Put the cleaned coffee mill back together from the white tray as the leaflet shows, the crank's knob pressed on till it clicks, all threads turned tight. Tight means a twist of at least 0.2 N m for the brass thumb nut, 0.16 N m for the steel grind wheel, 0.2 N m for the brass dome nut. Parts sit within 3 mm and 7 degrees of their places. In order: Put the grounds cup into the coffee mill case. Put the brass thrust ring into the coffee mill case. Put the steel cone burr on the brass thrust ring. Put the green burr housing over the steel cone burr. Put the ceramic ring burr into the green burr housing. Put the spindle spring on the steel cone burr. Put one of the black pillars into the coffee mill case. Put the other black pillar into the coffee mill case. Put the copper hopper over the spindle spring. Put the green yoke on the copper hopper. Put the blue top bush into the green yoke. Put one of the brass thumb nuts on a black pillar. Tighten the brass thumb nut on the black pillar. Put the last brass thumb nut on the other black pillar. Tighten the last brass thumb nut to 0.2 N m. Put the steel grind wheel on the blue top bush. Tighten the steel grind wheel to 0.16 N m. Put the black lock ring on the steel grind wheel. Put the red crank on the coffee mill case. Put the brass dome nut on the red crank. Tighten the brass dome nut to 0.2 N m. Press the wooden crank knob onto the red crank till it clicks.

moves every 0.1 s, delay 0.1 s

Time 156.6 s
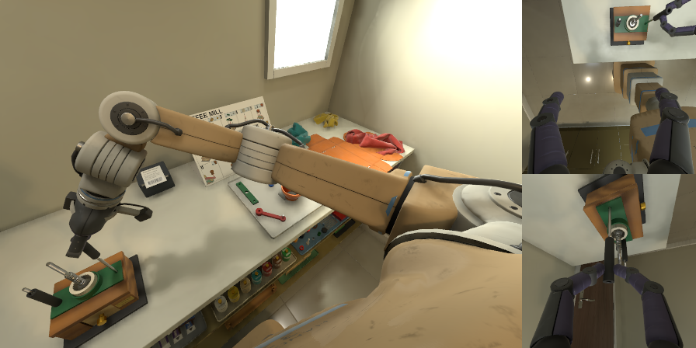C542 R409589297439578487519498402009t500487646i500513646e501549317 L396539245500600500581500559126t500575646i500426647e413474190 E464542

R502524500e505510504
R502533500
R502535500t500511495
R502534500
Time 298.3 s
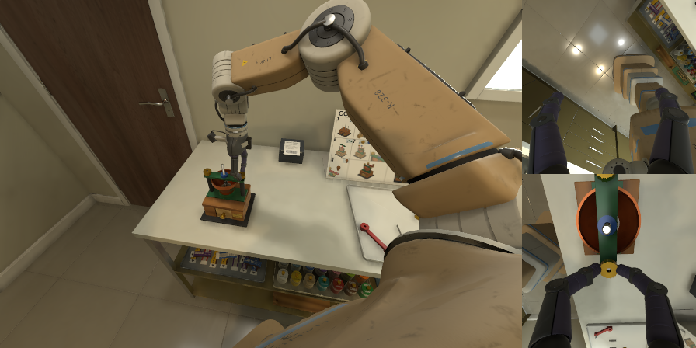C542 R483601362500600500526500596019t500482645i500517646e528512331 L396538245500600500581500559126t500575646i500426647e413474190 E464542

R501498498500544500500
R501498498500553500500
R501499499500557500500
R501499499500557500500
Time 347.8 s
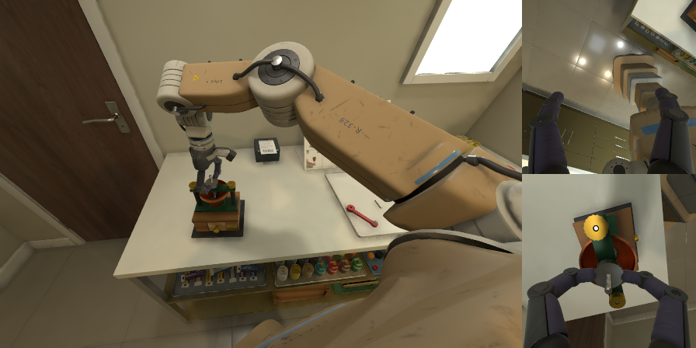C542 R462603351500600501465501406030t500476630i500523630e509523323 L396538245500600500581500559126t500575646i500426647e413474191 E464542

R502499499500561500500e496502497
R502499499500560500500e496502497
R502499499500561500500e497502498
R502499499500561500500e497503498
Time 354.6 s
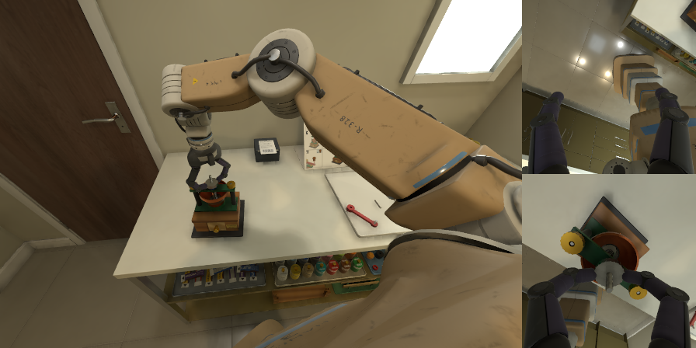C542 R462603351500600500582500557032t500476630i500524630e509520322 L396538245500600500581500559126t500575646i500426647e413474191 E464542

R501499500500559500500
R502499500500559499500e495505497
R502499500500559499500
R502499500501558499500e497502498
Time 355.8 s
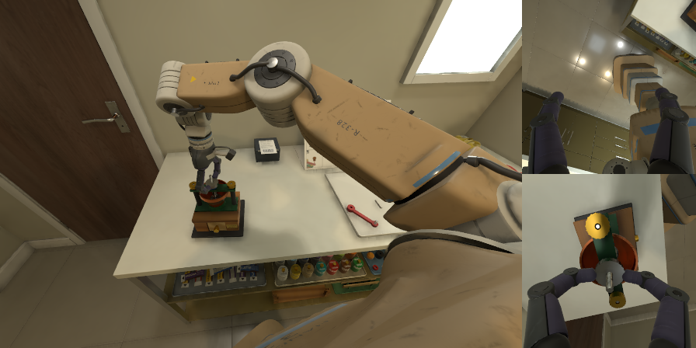C542 R462603351500600500467500405032t500476630i500524630e508523322 L396538245500600500581500559126t500575646i500426647e413474190 E464542

R502499498500559500500e498502499
R502499498500558500500e498502499
R502499497500559501500e499503500
R502499497500558501500e498503499
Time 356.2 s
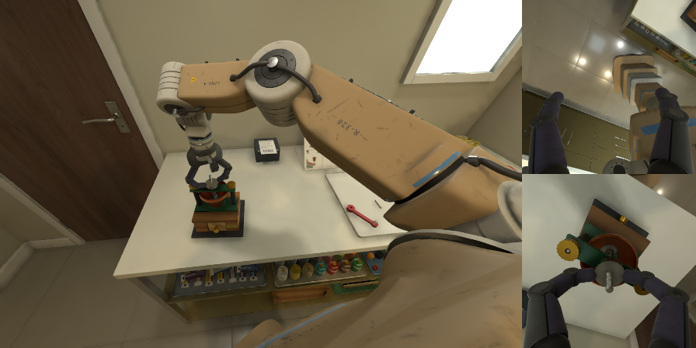C542 R462603351500600500408500461032t500476630i500524630e508523322 L396538245500600500581500559126t500575646i500426647e413474190 E464542

R501499497500557500500e497503498
R501499497500559500500e497502498
R501499497500558501500e497502498
R500499498500559501500e497502498
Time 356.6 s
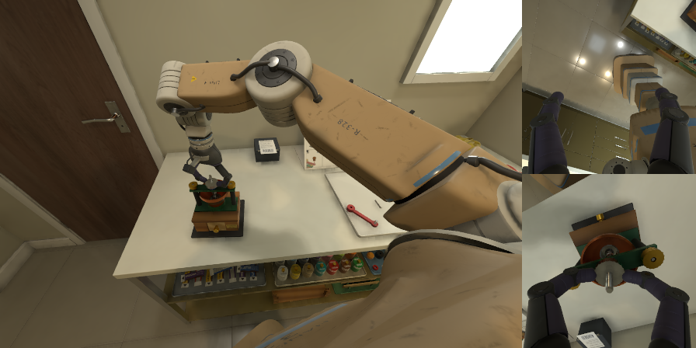C542 R462603351500600500409500542032t500476630i500524630e508523322 L396538245500600500581500559126t500575646i500426647e413474190 E464542

R500499498500557500500
R500499498500559500500e495507498
R500499498500555501500
R500499499500535501500
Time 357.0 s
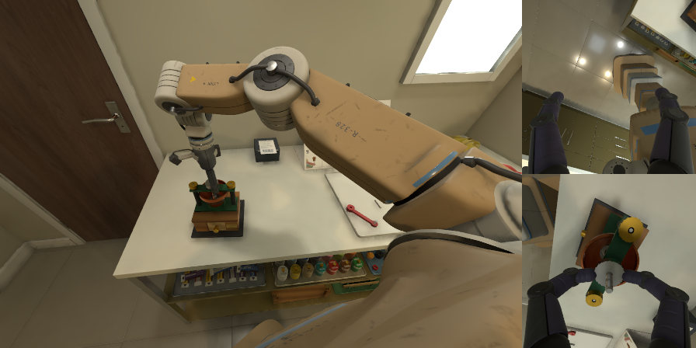C542 R462603351500600500470500595032t500476630i500524630e507524322 L396538245500600500581500559126t500575646i500426647e413474191 E464542

R500499499500513500500
hold
hold
Rt500509496i500486494
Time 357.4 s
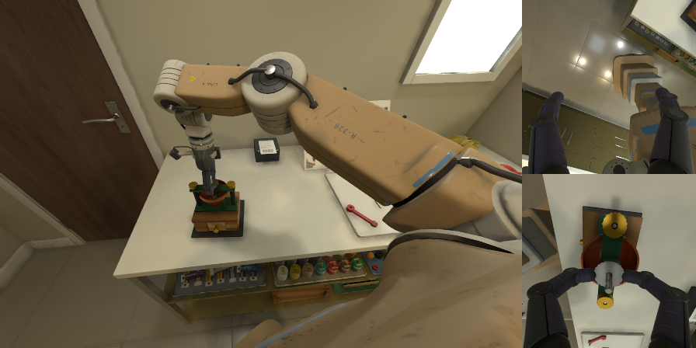C542 R462603351500600499490501600032t500475630i500524630e507526322 L396538245500600500581500559126t500575646i500426647e412474191 E464542

R500498499501497500500t500503499i500495499
R500498499501488500500t500499500i500501500
R500499498500477500500t500497500i500503500
R501499498500461500500t500495500i500505500
R502499499500449501500t500495500i500505500
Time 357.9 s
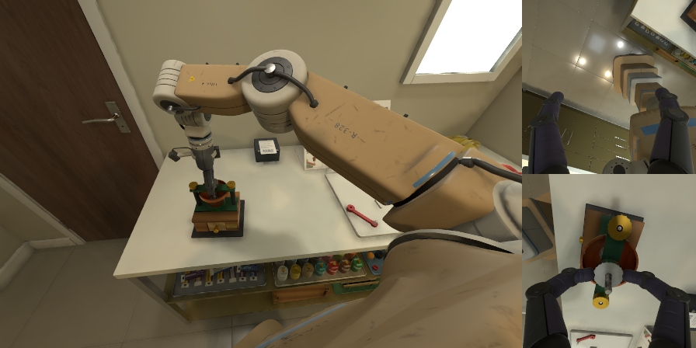C542 R462603351500600500474500597035t500473630i500525631e507525322 L396538245500600500581500559126t500575646i500426647e413474191 E464542

R503498499500441501500t500497500e506487501
R504499499500441500500
R503499498500441500500e500495498
R501499498500441500500e498502499
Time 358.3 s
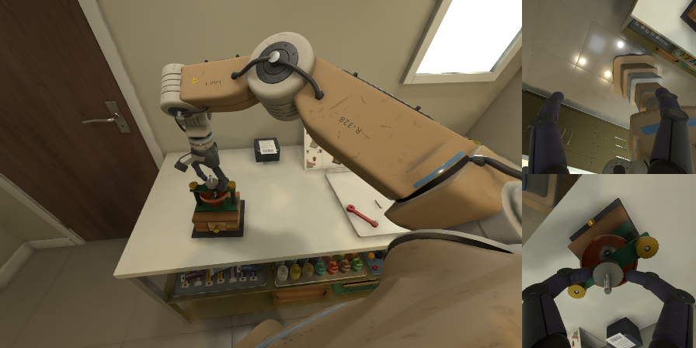C542 R462603351500600500413500550044t500469630i500530631e509520322 L396538245500600500581500559126t500575646i500426647e413474190 E464542

R501499499500441500500e498505500
R502499499500441500500
R502499499500442500500e498502499
R502498499500441500500
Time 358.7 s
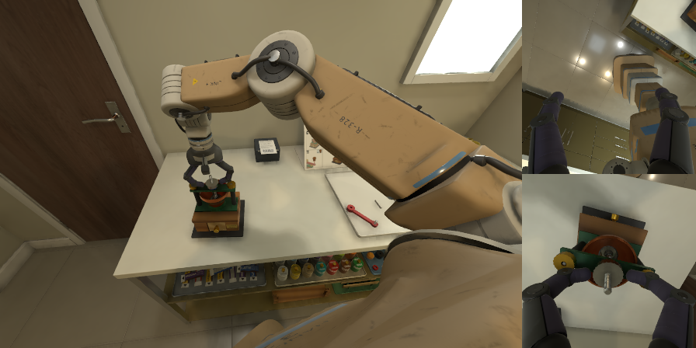C542 R462603351500600500405500467044t500469630i500530631e510520322 L396538245500600500581500559126t500575646i500426647e413474190 E464542

R502499499500441500500e497504499
R502499499500441500500e497505499
R502499499500442500500e497504499
R502498499500441500500e497502498
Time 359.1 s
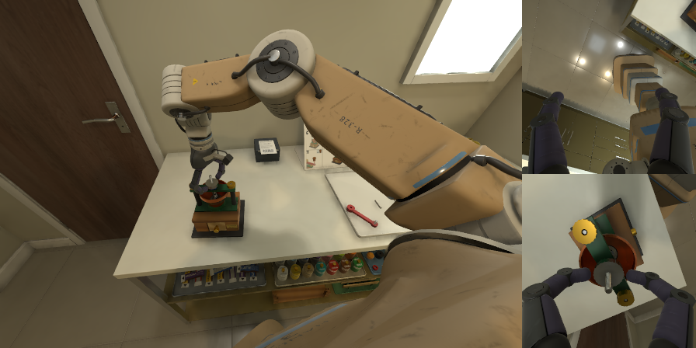C542 R462603351500600500462500407044t500469630i500530631e509520322 L396538245500600500581500559126t500575646i500426647e413474190 E464542

R502498499500440500500e497502498
R502499499500440500500e497502498
R502499499500441500500e497502498
R502499499500441500500e498503499
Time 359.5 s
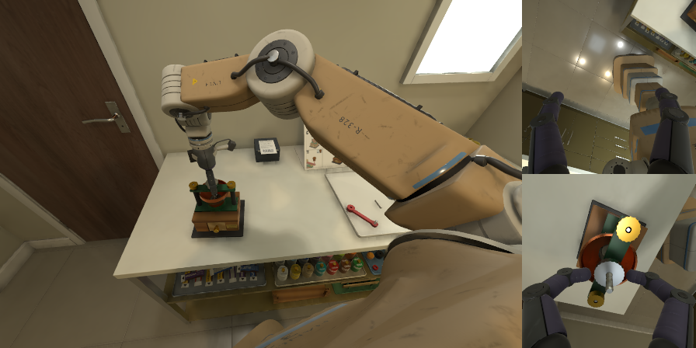C542 R462603351500600500555500416044t500469630i500530631e509520322 L396538245500600500581500559126t500575646i500426647e413474190 E464542

R502499499500441500500e498503499
R502499499500440500500e498502499
R502499499500441500500e498502499
R502499499500442501500e499502500
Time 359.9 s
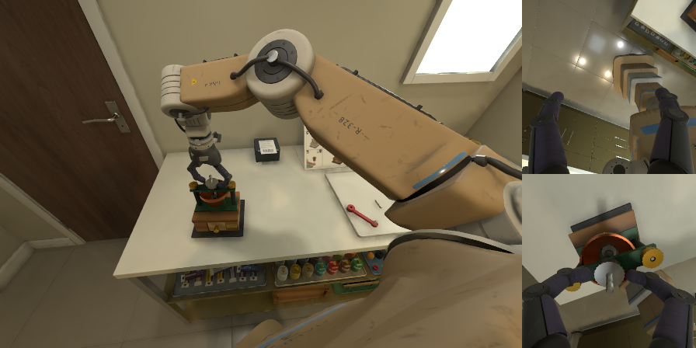C542 R462603351501600500597499476044t500469630i500530631e509520321 L396538245500600500581500559126t500575646i500426647e413474190 E464542

R502499499500440501500e499502500
R502499499500440500500e498502499
R502499499500440500500e497501498
R502499499500440500500
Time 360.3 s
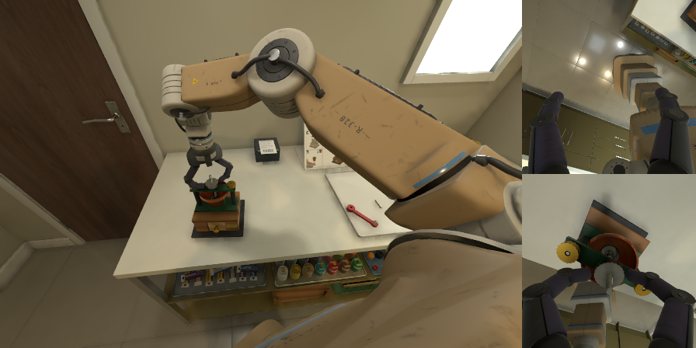C542 R462603351500600500583500556044t500469630i500530631e509519322 L396538245500600500581500559126t500575646i500426647e413474190 E464542

R502498499500441500500
R502498498500444500500
R502499499500465500500
R502499500500487501500
